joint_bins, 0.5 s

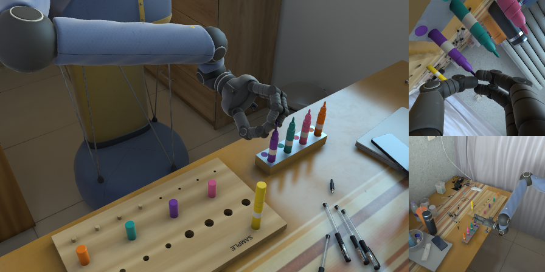R joints 86 18 -106 111 -64 -99 126, 870 51 144, 100 0 -2, 1 69 73, 0, tips 0 -9 158, 15 6 160, -15 5 159. Torso joints 552. Base. Camera 1369 -461 686, -65 42 -64, 54 84 0

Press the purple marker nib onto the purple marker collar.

128 127 126 127 128 128 129 0 128 128 128 128 128 128 128 128 128 128 128 128 128
